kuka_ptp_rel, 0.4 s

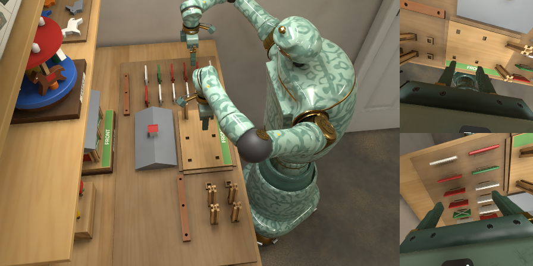R joints 130 62 -101 113 -114 121 -171, 443 -304 197, 0 0 -100, 0 100 0, 110. L joints 133 28 -102 107 149 -103 108, 437 87 213, 2 0 -100, -1 -100 0, 46. Torso joints 260. Base. Camera 540 874 1193, -7 -60 -80, -99 11 0

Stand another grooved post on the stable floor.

L: PTP_REL {A1 0.95, A2 17.11, A3 -0.93, A4 12.89, A5 -0.95, A6 -3.54, A7 -1.50}
